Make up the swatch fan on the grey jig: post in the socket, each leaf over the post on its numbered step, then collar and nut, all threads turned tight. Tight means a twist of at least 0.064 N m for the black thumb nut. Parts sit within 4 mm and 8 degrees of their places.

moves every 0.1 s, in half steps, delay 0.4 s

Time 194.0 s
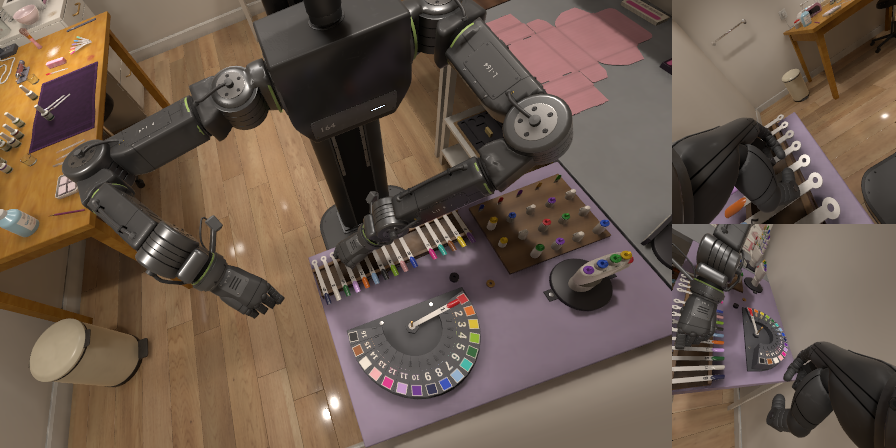C559 R435649299500600500591500458010t515523591i515556591m505537562r492534555l482532550e359610357 L469697339494598517594500534006t515474590i515447592m506464562r492466556l482467550e559619351

hold
Lt500498500i500503500
Lt500496500i501505500
hold
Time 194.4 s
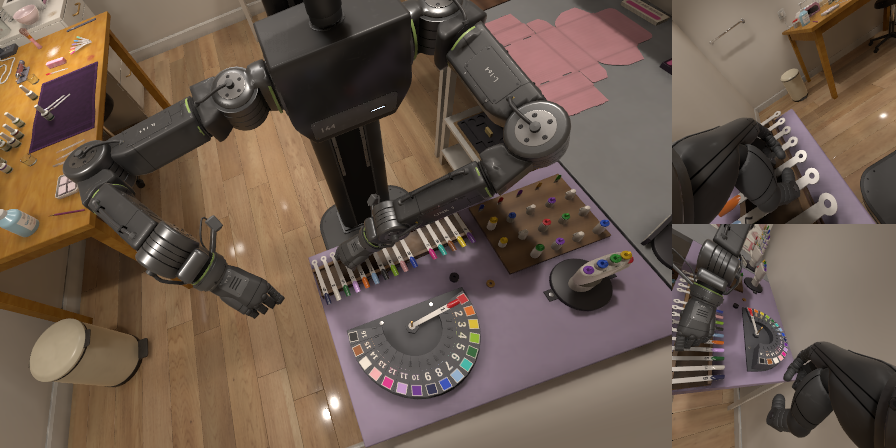C559 R435649299500600500591500458010t515523591i515556591m505537562r492534555l482532550e359610357 L469699339494598517594500533006t515474590i515447592m506464562r492466556l482467550e559623352

Lt500497500i501505500
Lt500498500i500505500
Lt500502500i499500500
L501500502t500500499i500501499m500500499r500500499l500500499
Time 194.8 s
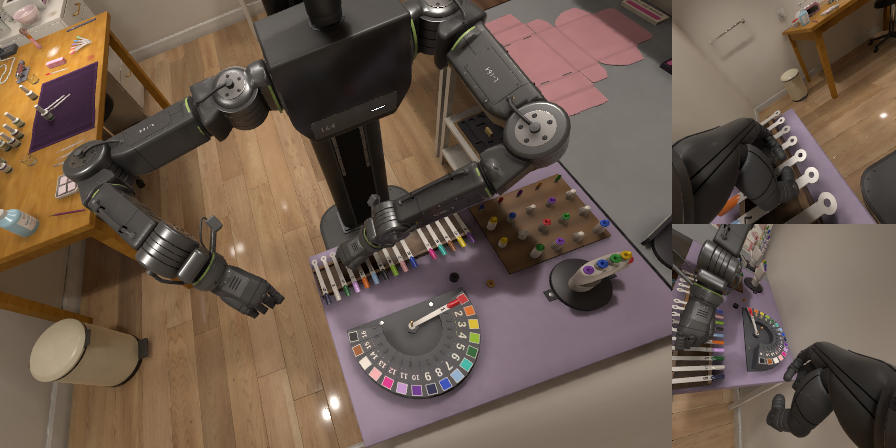C559 R435649299500600500591500458010t515523591i515556591m505537562r492534555l482532550e359610357 L470699339494598517594500533002t515472590i515451591m506464562r492466556l482467550e560623352

L501494502m500500498r500500498
L501488502t500498499i500502499l500500498
L501482502m500500498r500500498
L501482502
Lr500499498l500500499
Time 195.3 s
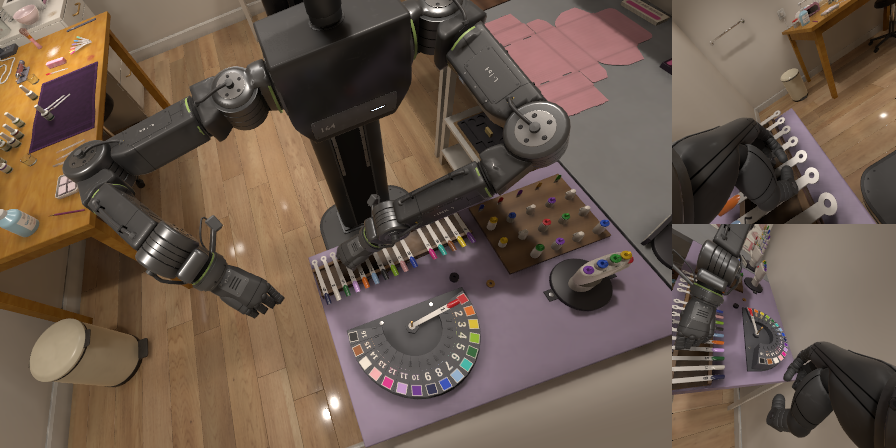C559 R435649299500600500591500458010t515523591i515556591m505537562r492534555l482532550e359610357 L469699339495598517594500533000t514471590i515453591m506464562r492466556l482467550e559623352

L500494502m500500499
hold
hold
hold
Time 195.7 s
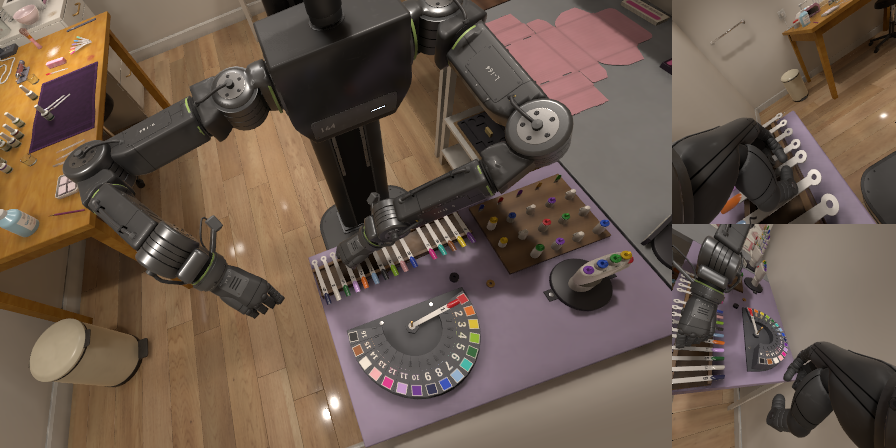C559 R435649299500600500591500458010t515523591i515556591m505537562r492534555l482532550e359610357 L470697339495598517594500533000t514471590i515453591m506463560r492467553l482467548e560622352

L501488502
L501476502
L504454499500496500500
L510440492500488500500
L526440472500470500500
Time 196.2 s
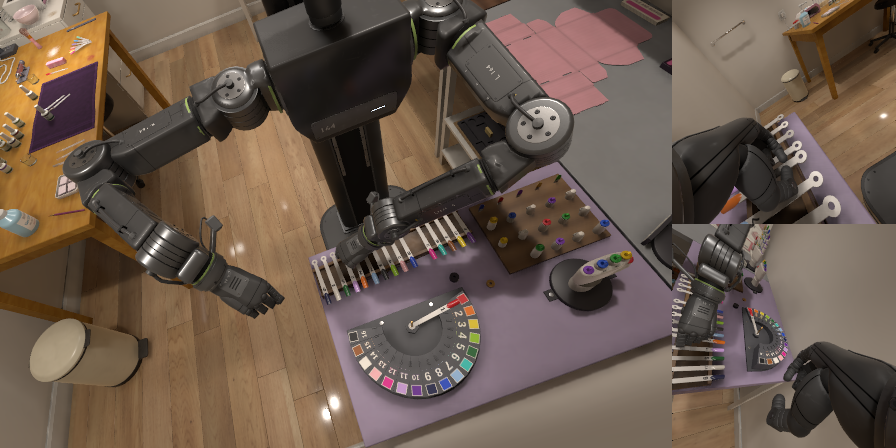C559 R435649299500600500591500458010t515523591i515556591m505537562r492534555l482532550e359610357 L469696339495598517594500533000t514471590i515453591m506463559r492466552l482467547e560621352

L544452451499452498500
L556472436499438498500
L561486431499432498500
L562496427499430498500
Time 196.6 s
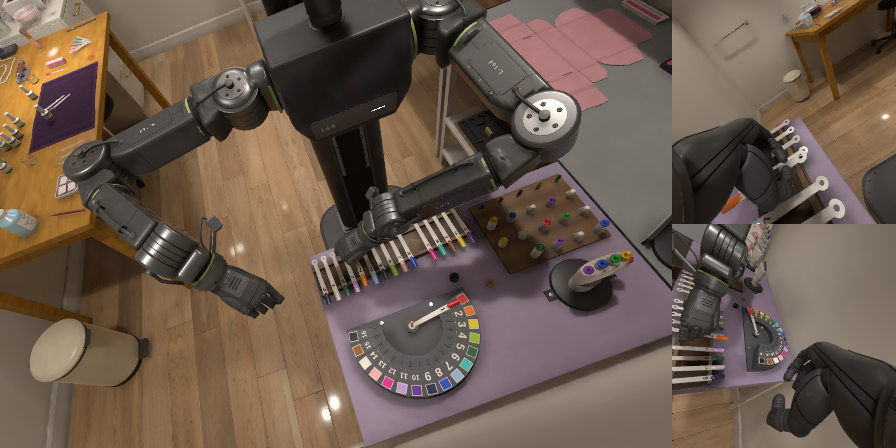C559 R435649299500600500591500458010t515523591i515556591m505537562r492534555l482532550e359610357 L470690338494598517593499536000t514471590i515453591m506463559r492466552l482467547e562618352

L565500426499428498500e524520519
L563500425499428498500
L562500427499428498500
L562500427499428498500
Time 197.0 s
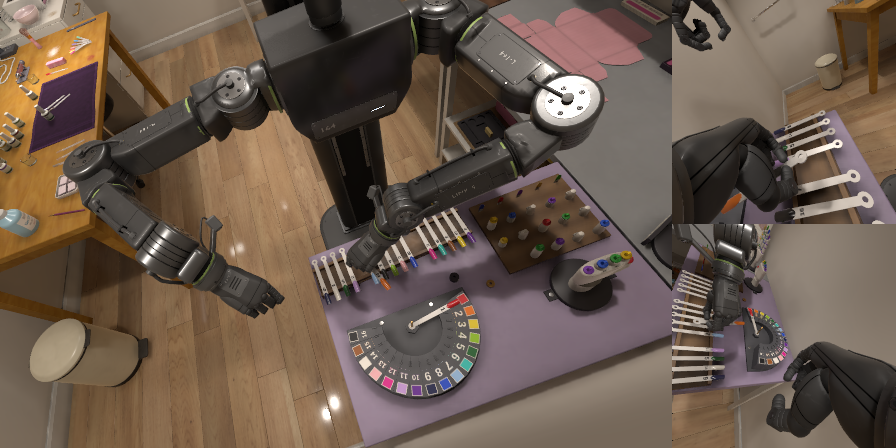C559 R435649299500600500591500458010t515523591i515556591m505537562r492534555l482532550e359610357 L480683326490599513573498568000t514471590i515453591m506463559r492466552l482467547e571618358

L564500428499428498500
L562500427499428496500
L560500429499430496500e482508489
L553502437499438496500e477506486
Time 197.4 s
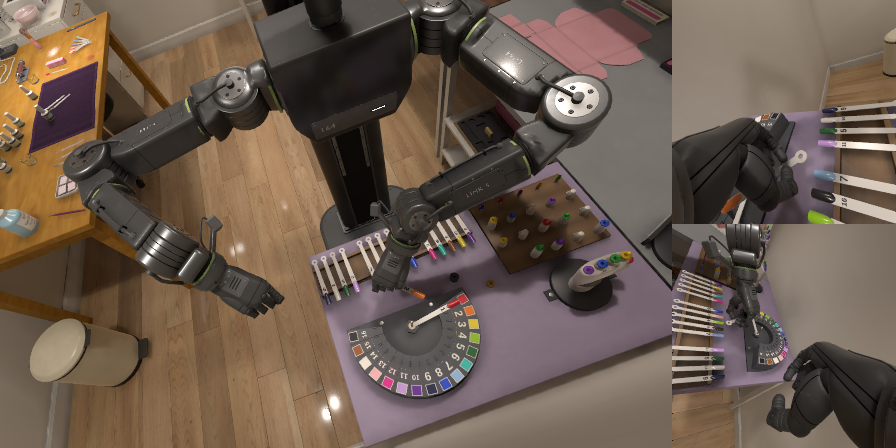C559 R435649299500600500591500458010t515523591i515556591m505537562r492534555l482532550e359610357 L491683313486599508538498593000t514471590i515453591m506463559r492466552l482467547e573621360

L545506447499448498500e477506486
L529514466499466498500
L517518484499480498500
L507514496
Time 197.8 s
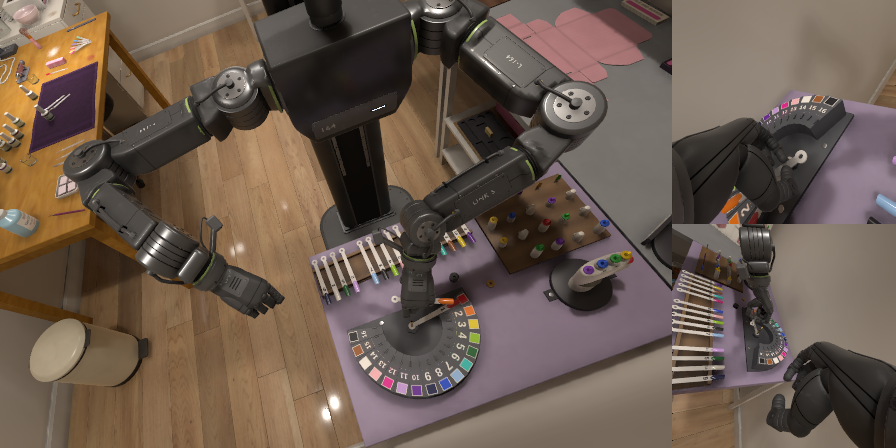C559 R435649299500600500591500458010t515523591i515556591m505537562r492534555l482532550e359610357 L501683299486599502495497600000t514471590i515453591m506463559r492466552l482467547e571623359

hold
hold
hold
L501500502
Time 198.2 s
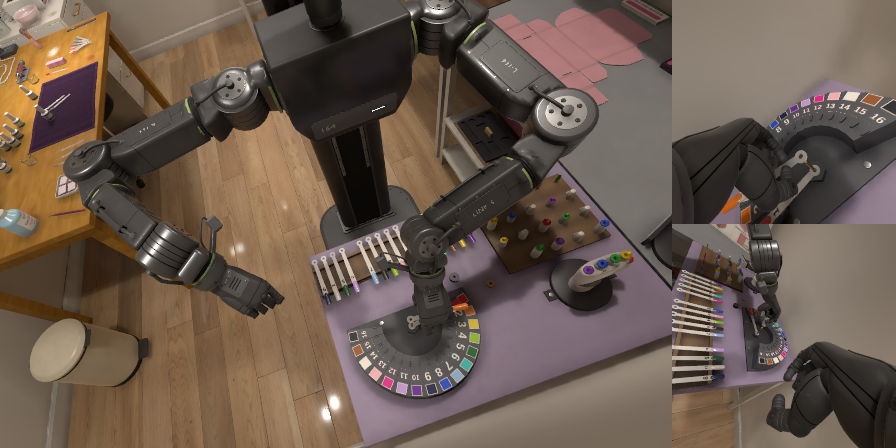C559 R435649299500600500591500458010t515523591i515556591m505537562r492534555l482532550e359610357 L506685293487599499476498597000t514471590i515453591m506463559r492466552l482467547e569624358

L500502502498500500500
L500502502499500498500
L499502504
L501502504
L501504502
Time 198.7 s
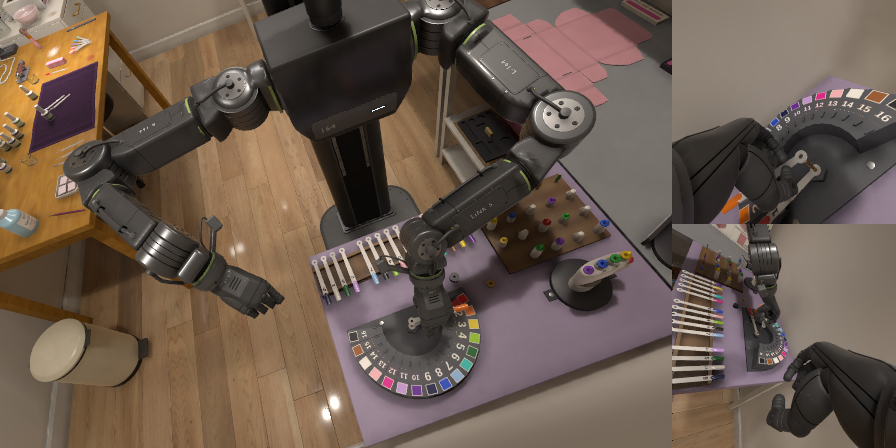C559 R435649299500600500591500458010t515523591i515556591m505537562r492534555l482532550e359610357 L506687293487599499475498597000t514471590i515453591m506463559r492466552l482467547e568625358

L501506502
L501506502
L501504502
hold
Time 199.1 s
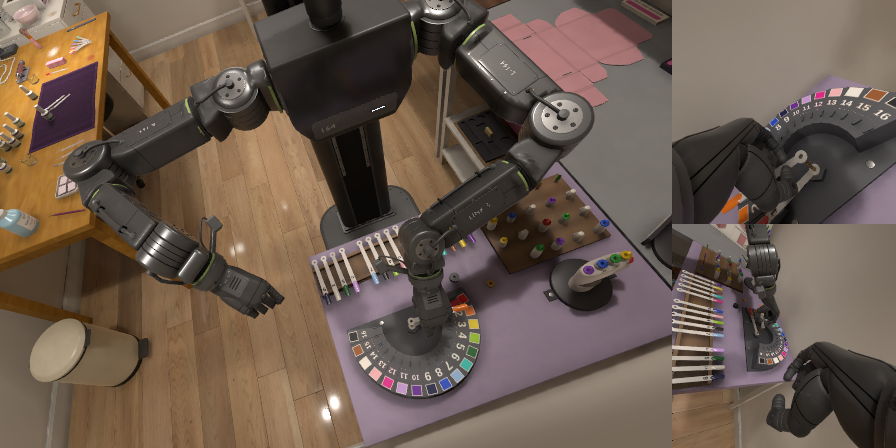C559 R435649299500600500591500458010t515523591i515556591m505537562r492534555l482532550e359610357 L506687293488599498475499597000t514471590i515453591m506463559r492466552l482467547e568625357

hold
hold
L501508502
L501516502
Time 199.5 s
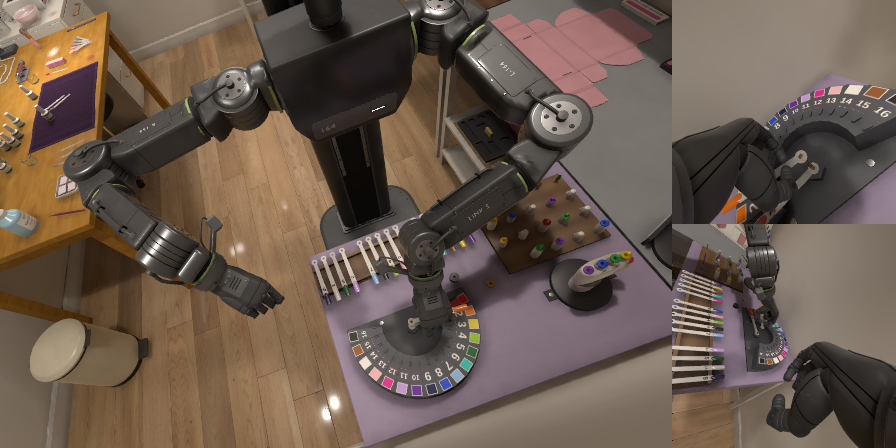C559 R435649299500600500591500458010t515523591i515556591m505537562r492534555l482532550e359610357 L506688293488599498475499597000t514471590i515453591m506463559r492466552l482467547e568626357

L501528502
L501534502498500501500
L501534502
L501528502
L501518502500500502500
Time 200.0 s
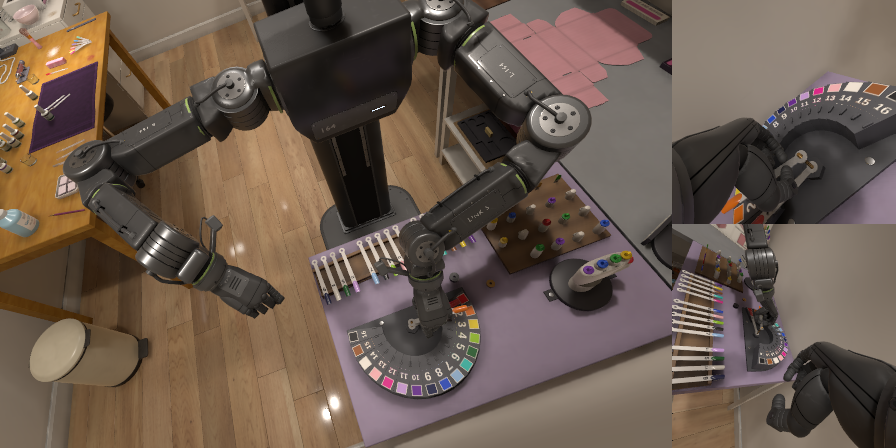C559 R435649299500600500591500458010t515523591i515556591m505537562r492534555l482532550e359610357 L506690293488599498475499597000t514471590i515453591m506463559r492466552l482467547e568627357

L501512502
L501508502500500502500
L501506502
L501502502500500502500
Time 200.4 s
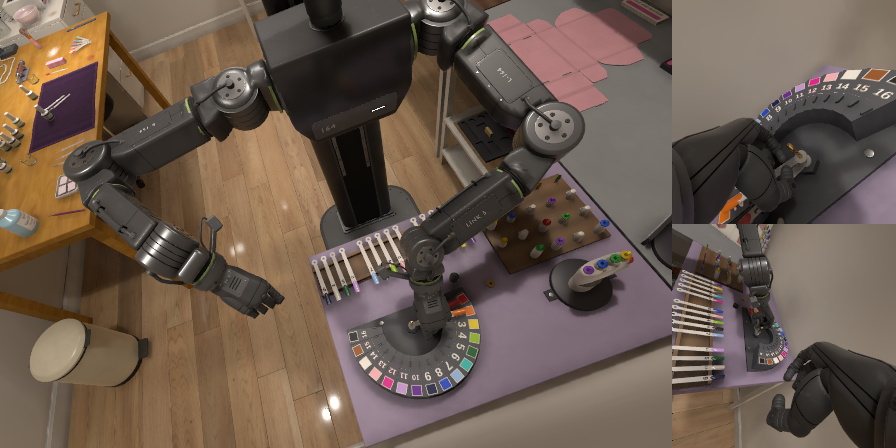C559 R435649299500600500591500458010t515523591i515556591m505537562r492534555l482532550e359610357 L506696293488599498475499597000t514471590i515453591m506463559r492466552l482467547e567631358

hold
hold
Lt501498500
Lt500499500i500501500
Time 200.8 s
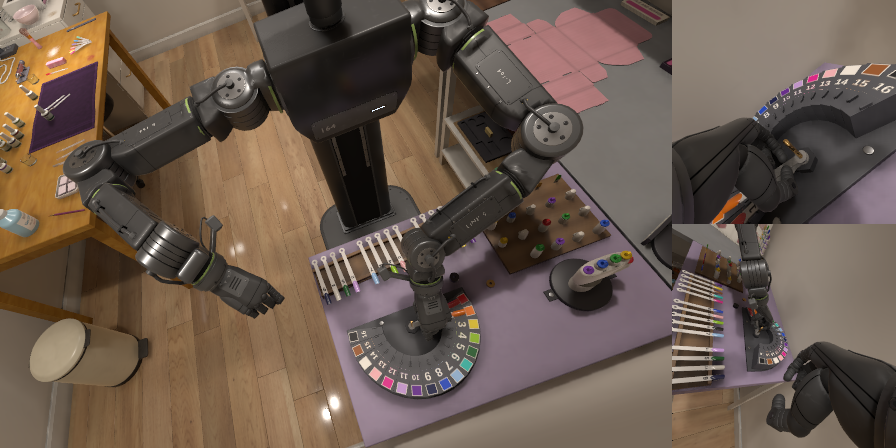C559 R435649299500600500591500458010t515523591i515556591m505537562r492534555l482532550e359610357 L506698293487599498475499597000t514471590i515453591m506463559r492466552l482467547e567632359

Lt500501500i500499500
Lt500502500i500498500
Lt500503500i500497500
Li499495500m500500502r500500502l500500501
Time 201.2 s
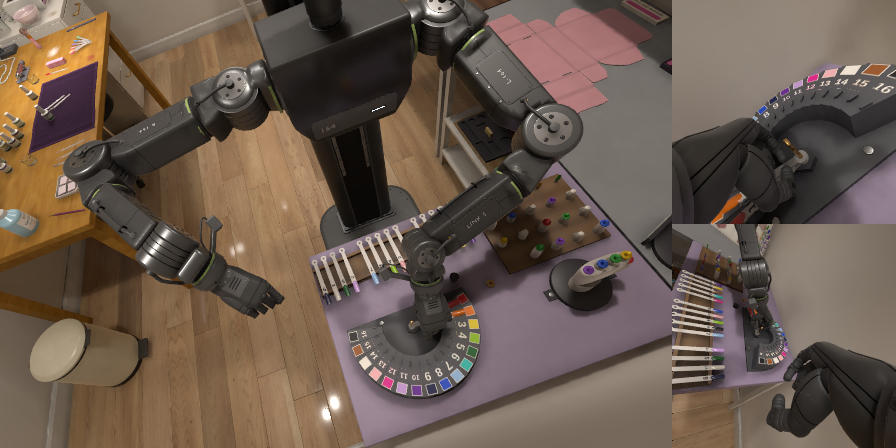C559 R435649299500600500591500458010t515523591i515556591m505537562r492534555l482532550e359610357 L506698293486599498475499597000t514471590i515453591m506463559r492466552l482467547e567632359

Lt500501500m500500503
Lr500501502l500500501
Lr500500502l500500501
L501488502l500500501e501488496
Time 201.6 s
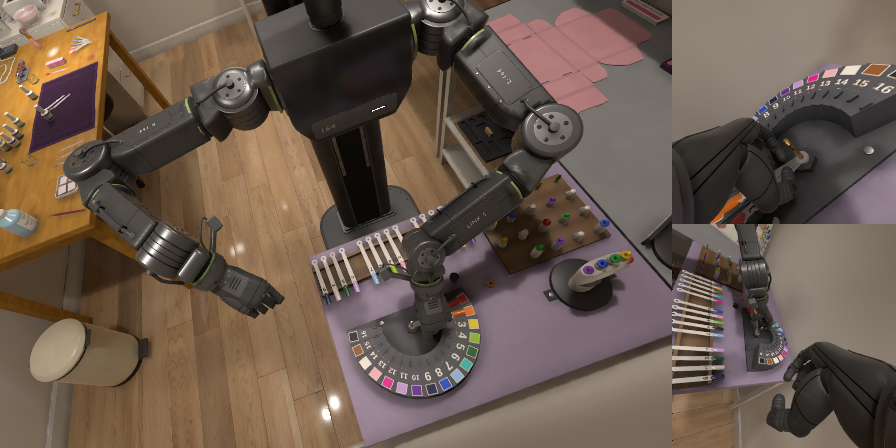C559 R435649299500600500591500458010t515523591i515556591m505537562r492534555l482532550e359610357 L506698293486599498475499597004t514474590i515450591m506464559r492466552l482467547e567632359

L501472502m499500501r500500501l500500501
L501446502
L502426509500504500500m500500501l501500501
L513430538500524500500
L525450572500546502500e573458544
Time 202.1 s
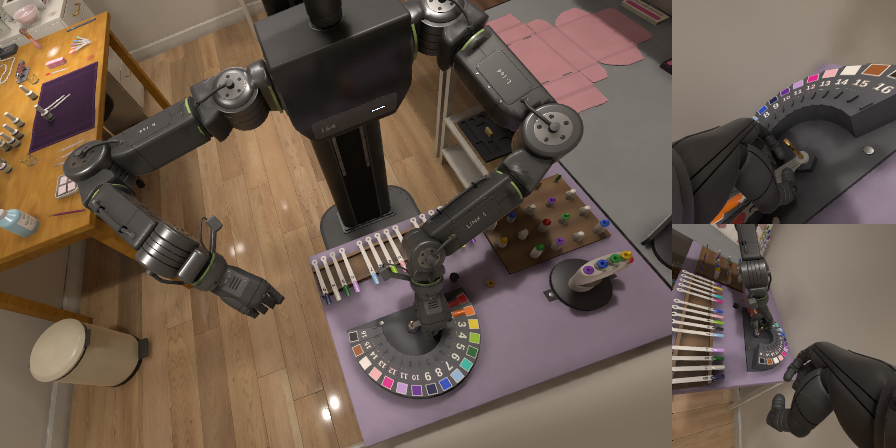C559 R435649299500600500591500458010t515523591i515556591m505537562r492534555l482532550e359610357 L506697293486599498475499597006t514474590i515447591m506464561r492466555l482467549e567632359

L536478602501564502500e594460568
L542494618501574502500
L543504623501578502500
L540508624501578502500
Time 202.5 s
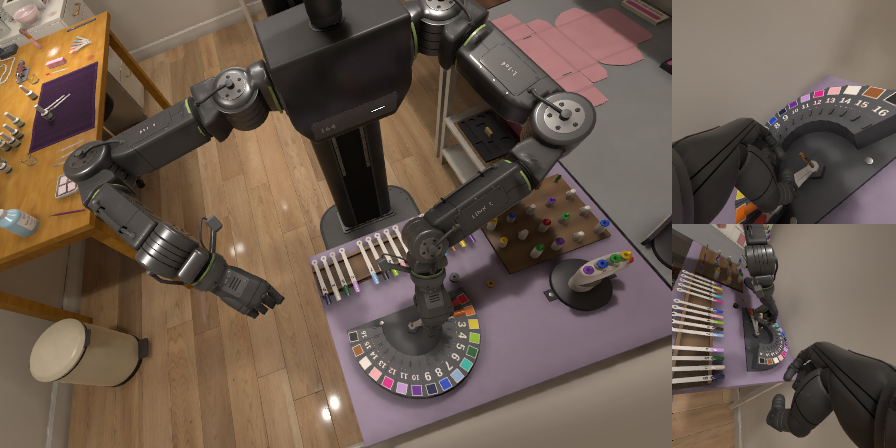C559 R435649299500600500591500458010t515523591i515556591m505537562r492534555l482532550e359610357 L507687295486599498479499598006t514474590i515447591m505464562r492466555l482467550e571626359

L540508624501578502500
L540508626503580503500e551444573
L540508624503580503500e540436562
L541508622503578503500e535456565
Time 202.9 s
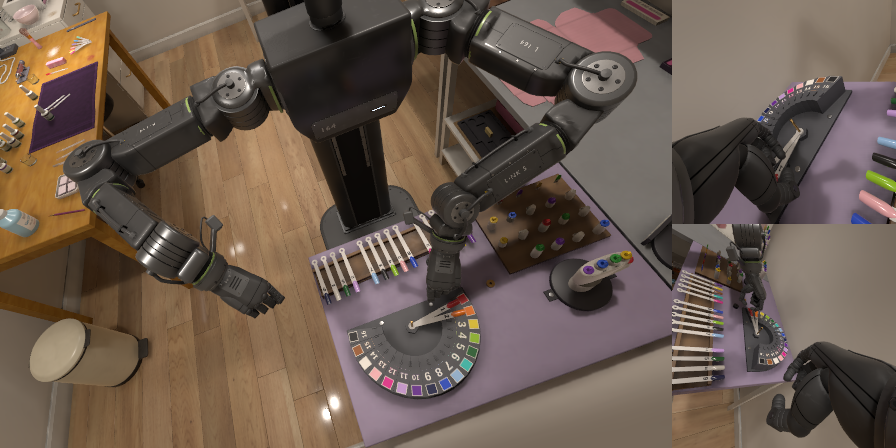C559 R435649299500600500591500458010t515523591i515556591m505537562r492534555l482532550e359610357 L513684314486599504520499598006t514474590i515447591m506464563r492466555l482467550e587620372

L541508620501576502500e534490577
L538512617501574502500e530514578
L528528598501562502500
L519544571503546503500
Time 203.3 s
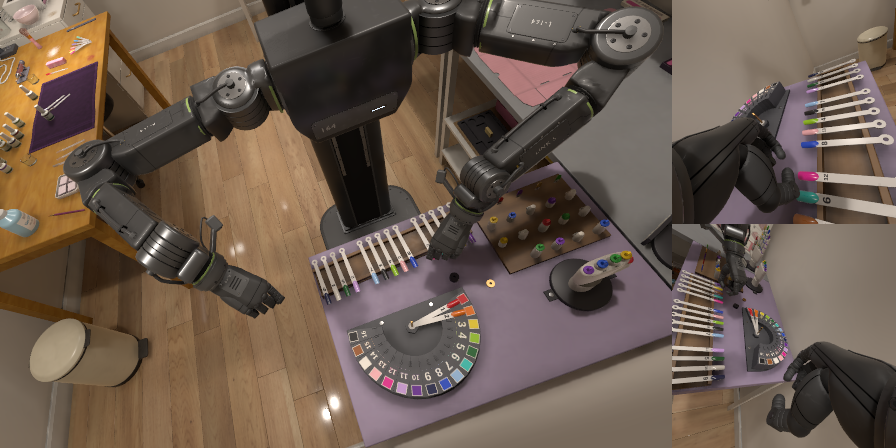C559 R435649299500600500591500458010t515523591i515556591m505537562r492534555l482532550e359610357 L521686338489599511567499574006t514474590i515447592m506464563r492466555l482467550e598610389

L510550540503526503500
L506542518502512500500
L502526507
L501512504
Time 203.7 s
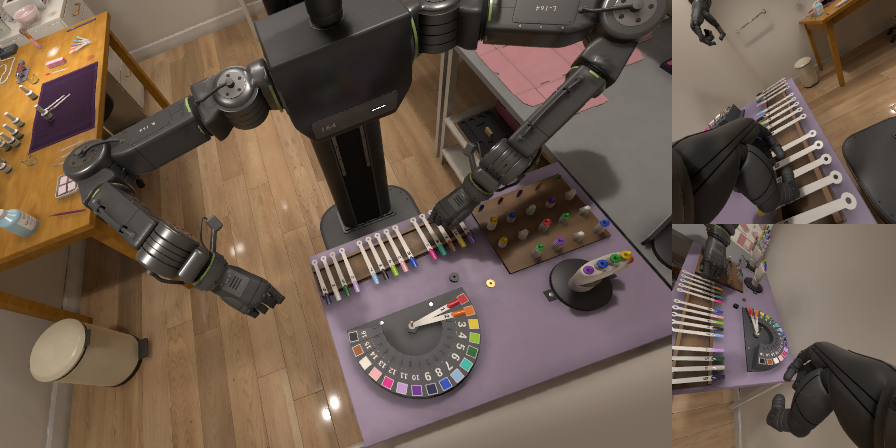C559 R435649299500600500591500458010t515523591i515556591m505537562r492534555l482532550e359610357 L527688355494599514590499544006t514474590i515447592m506464563r492466555l482467550e602612400

hold
hold
hold
L500504500
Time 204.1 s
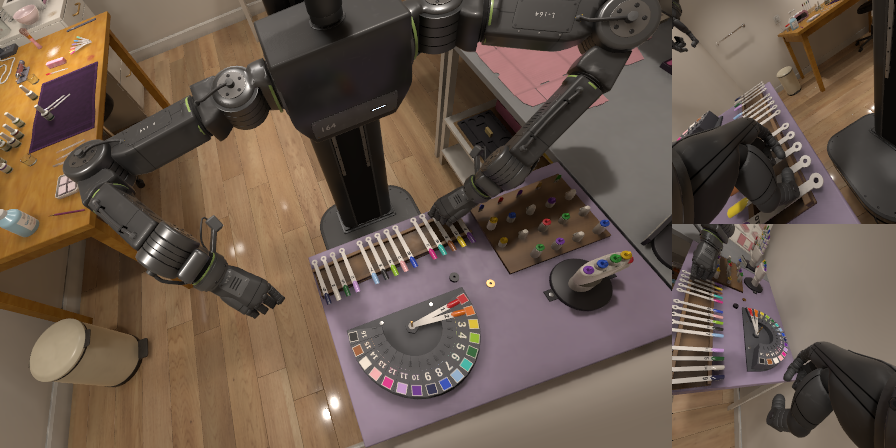C559 R435649299500600500591500458010t515523591i515556591m505537562r492534555l482532550e359610357 L528696360494599516594500534006t514474590i515447592m506464563r492466555l482467550e602616400

L502510500
L502514500
L502514500
L500510500
hold
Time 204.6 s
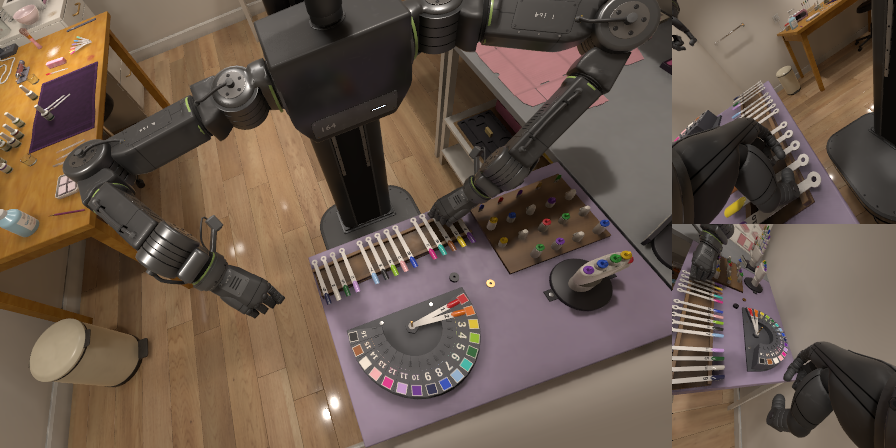C559 R435649299500600500591500458010t515523591i515556591m505537562r492534555l482532550e359610357 L528696360495599516594500534006t514474590i515447592m506464563r492466555l482467550e602616400

hold
Lt500498500i500503500
Lt500496500i500505500
Lt500496500
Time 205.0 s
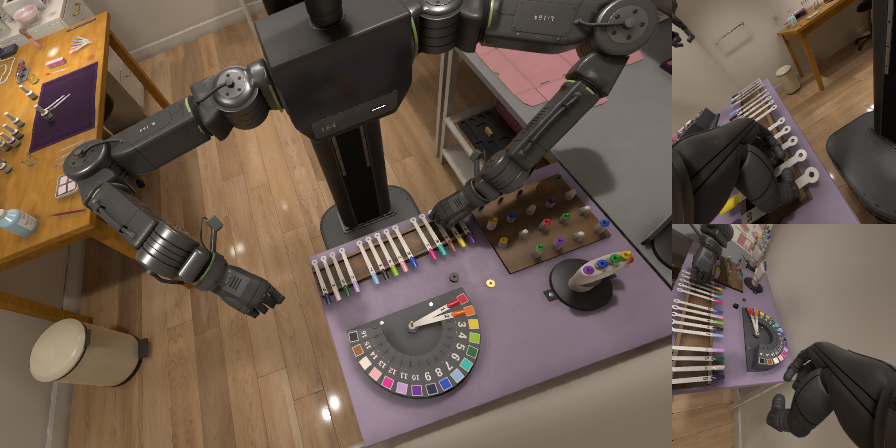C559 R435649299500600500591500458010t515523591i515556591m505537562r492534555l482532550e359610357 L529699360495599516594500534006t514474590i515447592m506464563r492466555l482467550e602617399

Lt500497500i500505500
Lt500498500i500505500
Lt500501500i500501500
Lt500500499i500501499m500500498r500500499l500500499
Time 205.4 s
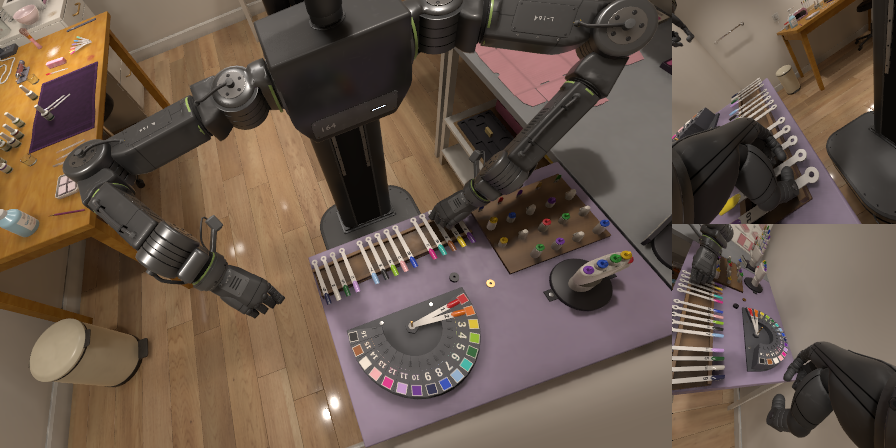C559 R435649299500600500591500458010t515523591i515556591m505537562r492534555l482532550e359610357 L528699360495599516594500534002t514471590i515451592m506464563r492466555l482467550e602617399

L501494502r500500498l500500498
L500488502t501497499i501503499m500500498
L500484502m500500498r500500498
L500484502l500500499
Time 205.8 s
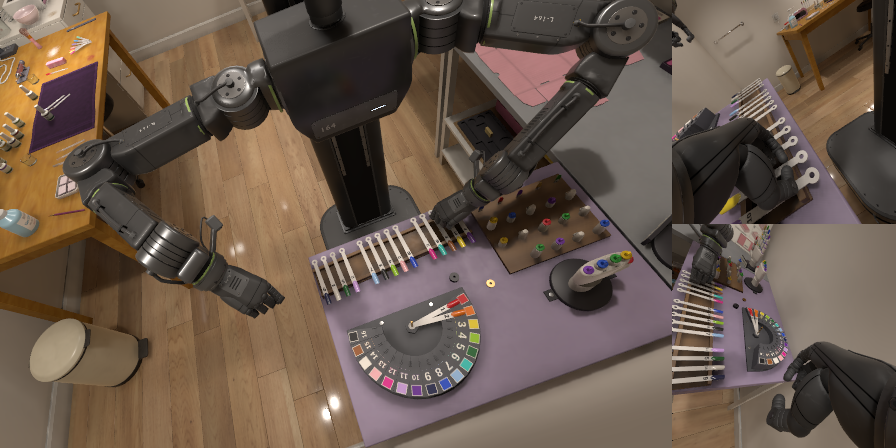C559 R435649299500600500591500458010t515523591i515556591m505537562r492534555l482532550e359610357 L528699360495599516594500534000t514471591i515453592m506464562r492466555l482467550e602617399

L500488502
Lm500500499
hold
hold
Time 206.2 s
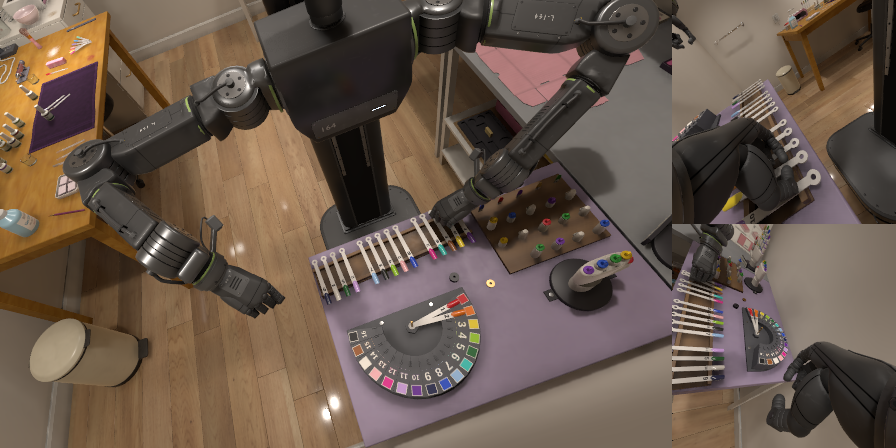C559 R435649299500600500591500458010t515523591i515556591m505537562r492534555l482532550e359610357 L528697360495599516594500534000t515471591i516453592m506464560r492466553l482467548e602617399

L501488502
L500474500
L498450493500496500500
L493436480500490500500e502470500
L483440446500470500500e492466473
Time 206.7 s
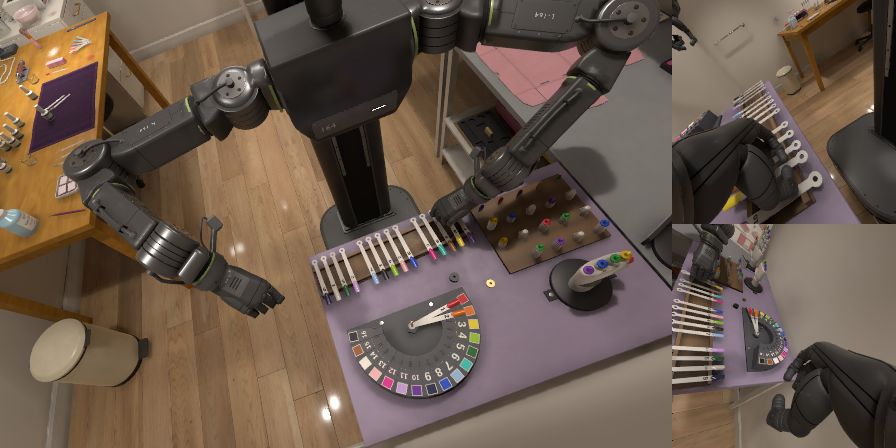C559 R435649299500600500591500458010t515523591i515556591m505537562r492534555l482532550e359610357 L528696360495599516594500534000t515471591i516453592m506464559r492466553l482467547e602616400

L471458412500452498500
L462478385499436498500
L457490371499430498500
L456496367496426499500
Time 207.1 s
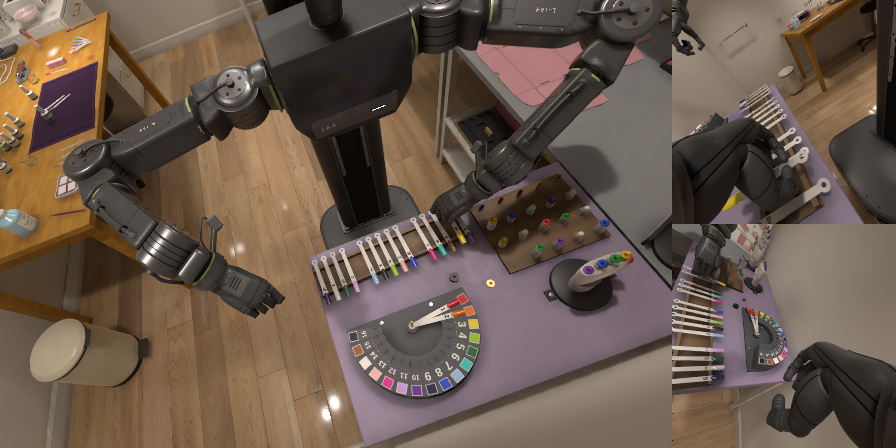C559 R435649299500600500591500458010t515523591i515556591m505537562r492534555l482532550e359610357 L528688358494599516593499537000t515471591i516453592m506464559r492466553l482467547e602611400

L454498364496424499500
L454498364494422499500
L454498364495422497500
L456498367495424497500
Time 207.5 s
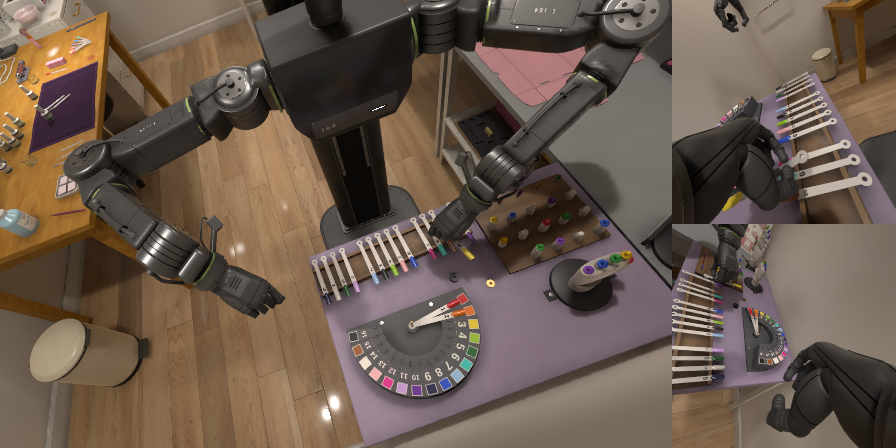C559 R435649299500600500591500458010t515523591i515556591m505537562r492534555l482532550e359610357 L522684340491599514576497565000t515471591i516453592m506464559r492466553l482467547e598609389

L456498373495428497500e412536415
L462500391496438499500e414528426
L469502413496450499500e422522441
L481512446496468499500e447518464
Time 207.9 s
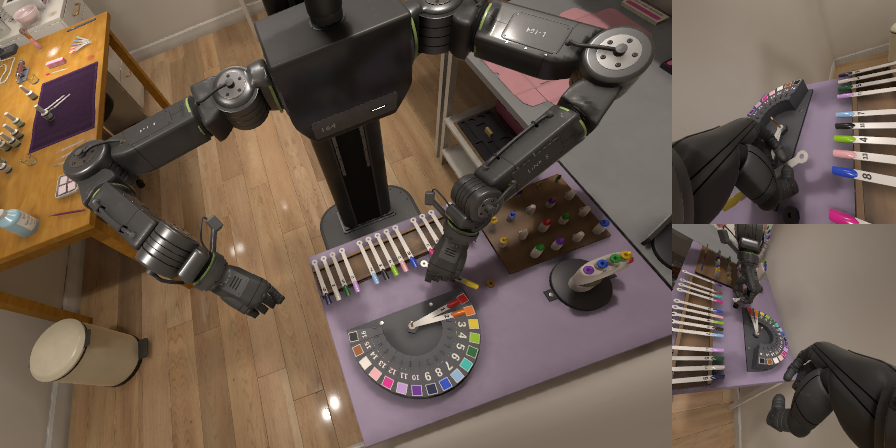C559 R435649299500600500591500458010t515523591i515556591m505537562r492534555l482532550e359610357 L515684316488599509540497592000t515471591i516453592m506464559r492466553l482467547e589615374

L490520473496482499500e470516482
L500518492e484516492
hold
hold
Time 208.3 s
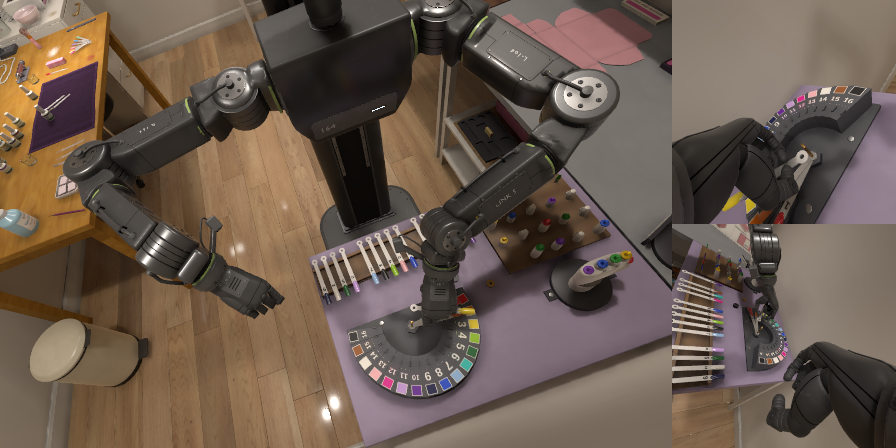C559 R435649299500600500591500458010t515523591i515556591m505537562r492534555l482532550e359610357 L508684296487599503503498600000t515471591i516453592m506464559r492466553l482467547e575620361

hold
L500500502
L500502502
L501504502500502500500
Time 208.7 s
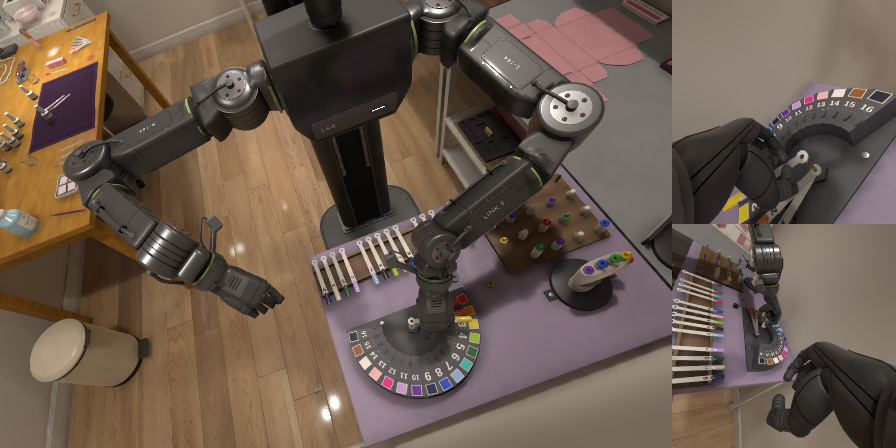C559 R435649299500600500591500458010t515523591i515556591m505537562r492534555l482532550e359610357 L507687292487599501495499600000t515471591i516453592m506464559r492466553l482467547e571623359

L501506502
L501506502
L501506502
hold
hold
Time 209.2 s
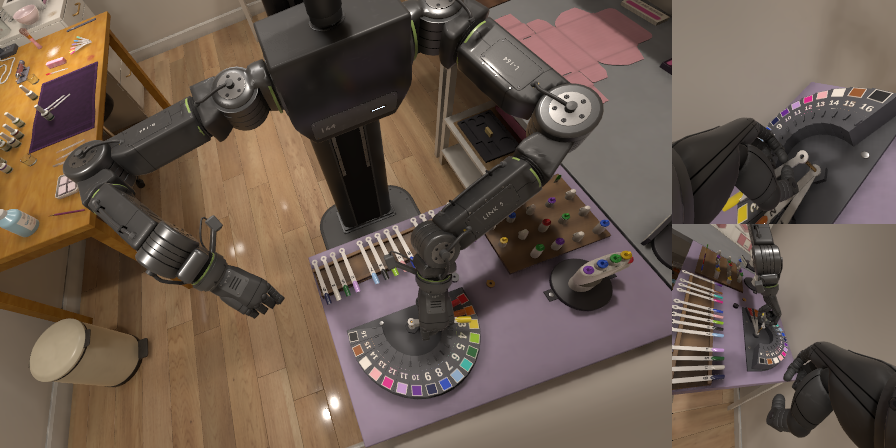C559 R435649299500600500591500458010t515523591i515556591m505537562r492534555l482532550e359610357 L506687292487599500495499600000t515471591i516453592m506464559r492466553l482467547e571623359

hold
L501506502
L501514502
L501526502500500502500
